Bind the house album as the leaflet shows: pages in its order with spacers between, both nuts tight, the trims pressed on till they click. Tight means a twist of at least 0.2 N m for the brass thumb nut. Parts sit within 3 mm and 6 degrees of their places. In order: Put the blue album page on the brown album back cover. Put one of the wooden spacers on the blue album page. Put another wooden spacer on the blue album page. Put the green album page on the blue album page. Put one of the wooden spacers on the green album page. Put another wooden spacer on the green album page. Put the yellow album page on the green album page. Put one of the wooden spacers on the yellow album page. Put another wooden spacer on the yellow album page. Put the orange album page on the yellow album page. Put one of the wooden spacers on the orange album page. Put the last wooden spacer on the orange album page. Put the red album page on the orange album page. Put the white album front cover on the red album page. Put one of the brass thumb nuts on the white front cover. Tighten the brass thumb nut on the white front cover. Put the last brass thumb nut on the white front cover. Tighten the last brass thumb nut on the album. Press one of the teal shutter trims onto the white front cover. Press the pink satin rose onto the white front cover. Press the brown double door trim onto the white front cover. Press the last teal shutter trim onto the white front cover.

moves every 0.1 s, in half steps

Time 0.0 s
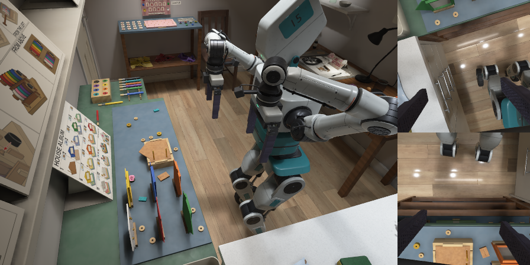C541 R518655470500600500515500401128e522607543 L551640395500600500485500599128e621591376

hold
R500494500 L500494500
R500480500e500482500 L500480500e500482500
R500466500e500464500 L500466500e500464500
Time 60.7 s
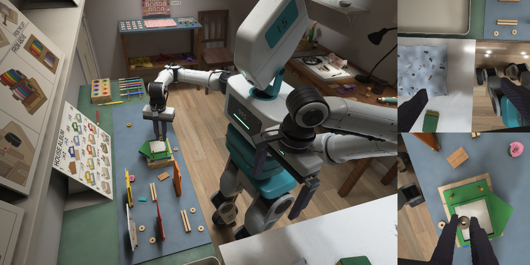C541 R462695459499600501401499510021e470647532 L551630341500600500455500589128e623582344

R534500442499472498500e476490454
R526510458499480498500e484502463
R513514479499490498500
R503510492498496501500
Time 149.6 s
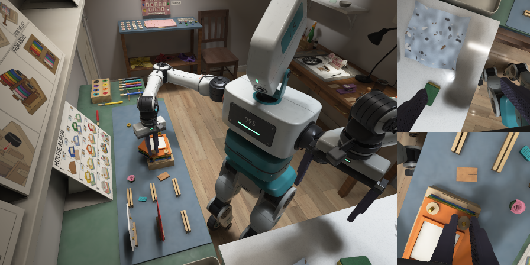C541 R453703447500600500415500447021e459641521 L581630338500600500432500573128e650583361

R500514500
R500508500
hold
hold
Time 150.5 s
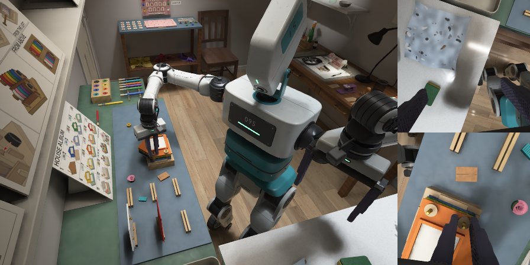C541 R453705447500600500415500448021e459641522 L581630338500600500432500573128e650583361

hold
hold
R500494500
R499484498
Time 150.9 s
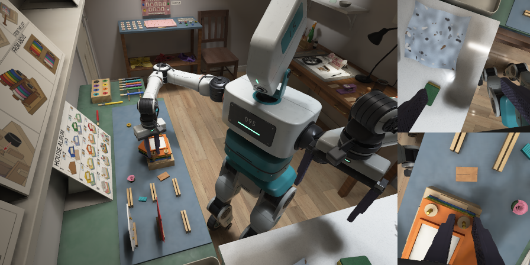C541 R453705447500600500415500448031e459641522 L581630338500600500432500573128e650583361

R502470488495500498500
R506454473489502496500e495486493
R510452452484506494500e493486488
R513464429476508491500e488494483
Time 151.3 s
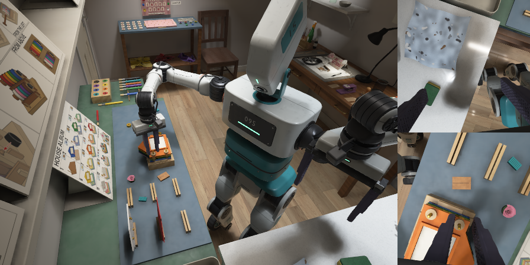C541 R454696441503600492414499450031e458639520 L581630338500600500432500573128e650583361

R516476417471508488500e491500484
R516480410468508487500
R518482410466510486500
R518484410466510486500
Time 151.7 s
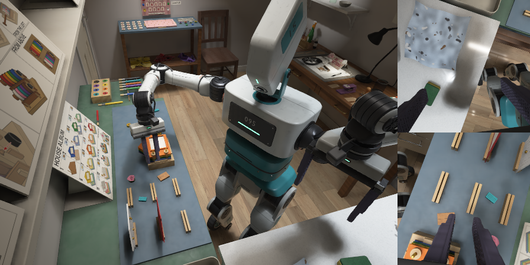C541 R458691421511595469410496456031e456640516 L581630338500600500432500573128e650583361

R517484408467510488500
R517484408467510488500
R518484410467510488500
R518484410466510486500
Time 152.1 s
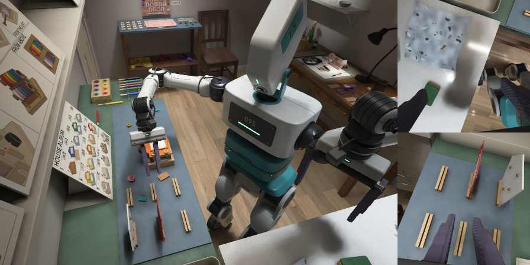C541 R462688401516583447407495464031e454643511 L581630338500600500432500573128e650583361

R516488415468510487500
R514494422472508490500e494514481
R512498442477506492500
R506502469487504495500
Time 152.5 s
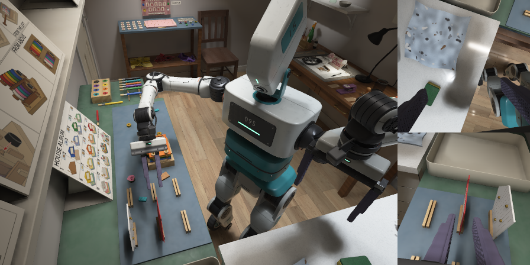C541 R465686384519569430404497471031e453646507 L581630338500600500432500573128e650583361

R502506488495502498500
R500504496
hold
hold
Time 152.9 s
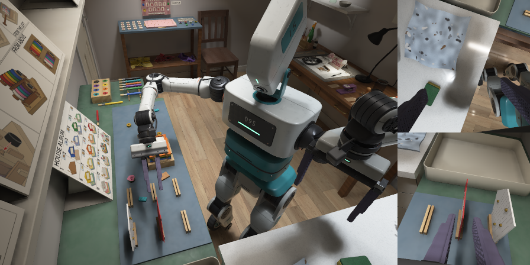C541 R466686383519567428404497472031e453647506 L581630338500600500432500573128e650583361

hold
R499504498
R502506495
R504512489
R504516485498500501500
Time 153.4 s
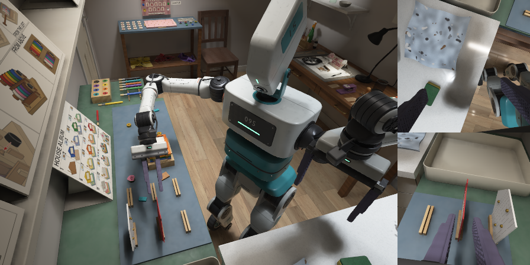C541 R466688381519567428404497472031e452647505 L581630338500600500432500573128e650583361

R505518482
R506516484
R506512489
R501508493501498502500
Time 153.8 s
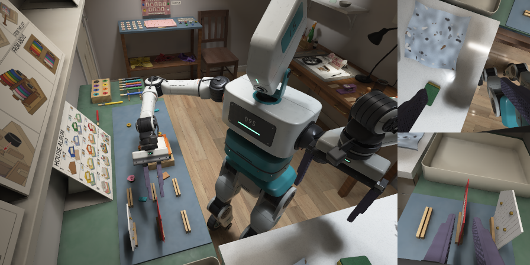C541 R467691378519566428404496472031e452649502 L581630338500600500432500573128e650583361

hold
R500500500500500500500
R500500500
hold
R500500500500500500469
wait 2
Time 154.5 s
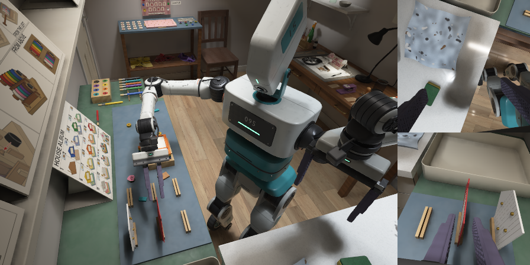C541 R467692378519567428404496471031e452649501 L581630338500600500432500573128e650583361

hold
hold
hold
R500498500
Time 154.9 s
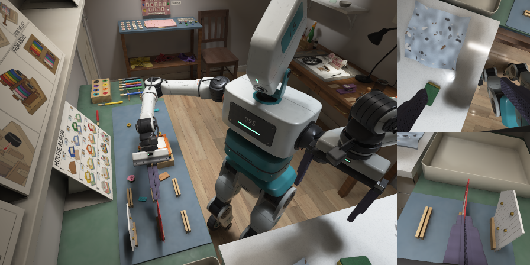C541 R467692378519567428404496471001e452649501 L581630338500600500432500573128e650583361

R500490500
R500478500
R495462504499502498500
R490450511498504494500
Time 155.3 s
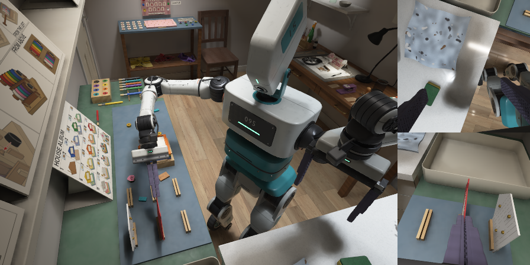C541 R467687378519567428404496472001e452648502 L581630338500600500432500573128e650583361

R474454524493510488500
R460464539489516481500
R451470549487518475500
R449472553484520474500
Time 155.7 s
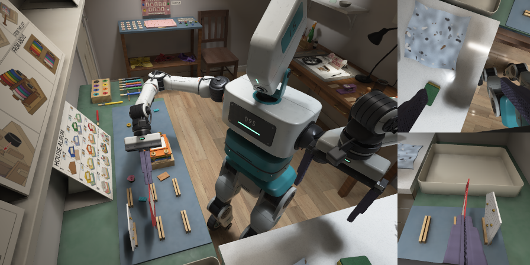C541 R459678386519559421402508482001e455646513 L581630338500600500432500573128e650583361

R446474552484522472500
R445476550484520472500
R445476545486520473500
R447474544486520473500
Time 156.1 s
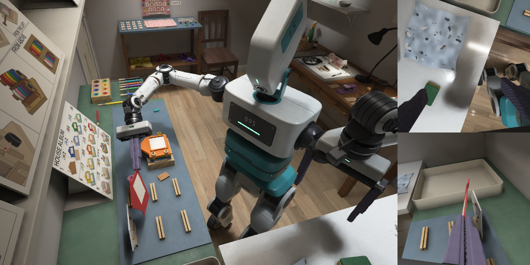C541 R447673397517545412404527496001e462645527 L581630338500600500432500573128e650583361

R446474543486520473500
R445476539486522471500
R447478534484522472500
R448486531484522474500
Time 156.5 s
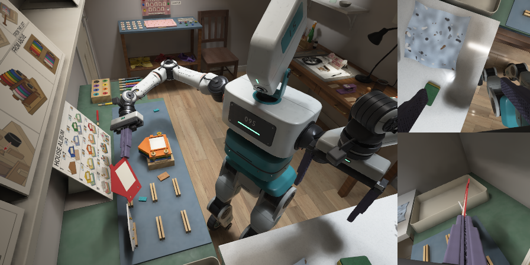C541 R435667406510531406412547507001e467642534 L581630338500600500432500573128e650583361

R447498529486520473500
R451510528486520473500
R455516526484522474500
R459518526484522474500
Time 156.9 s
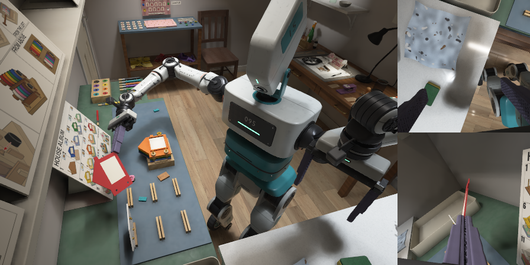C541 R424669412500520402425565513001e470641536 L581630338500600500432500573128e650583361

R464518528486522471500
R473518533486520471500
R488516538484520474500
R497514545484522474500
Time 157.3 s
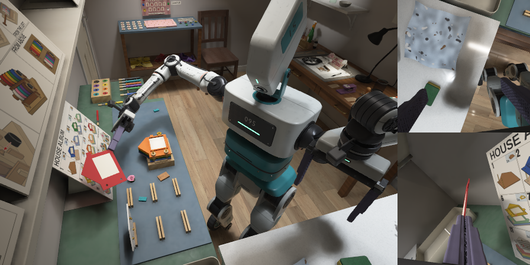C541 R418673420487510401443581516001e472638539 L581630338500600500432500573128e650583361

R503514549486522471500
R508516549486520471500e529482527
R512516549486520473500
R516512552484522474500
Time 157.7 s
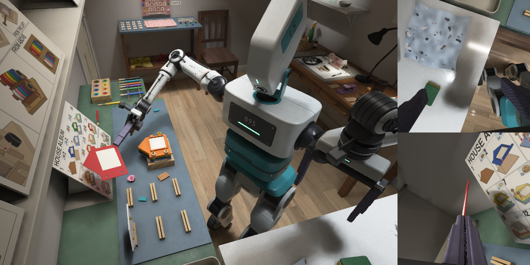C541 R420676431472504404464592514001e479634545 L581630338500600500432500573128e650583361

R524514555484522472500
R528514555484520474500
R536514559487518475500
R546514565488516477500
